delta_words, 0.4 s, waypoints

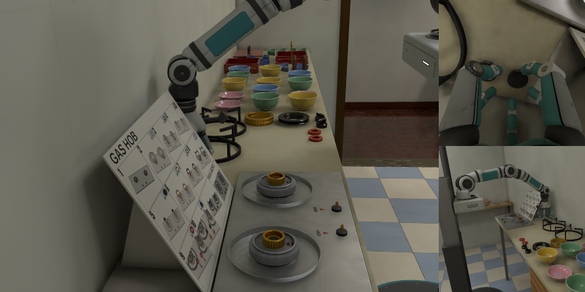R -102 474 1128, 0 100 0, -68 0 -73, 64, tips 0 -40 147, 38 -13 147, 23 32 146, -23 33 146, -38 -12 147. Base. Camera 521, -2 35 94, 100 4 0

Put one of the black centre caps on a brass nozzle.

R left 1 down 31 near 10 tipaway 0 close 11t500508500i493503500m496494500r503494500l507503500 B500500500
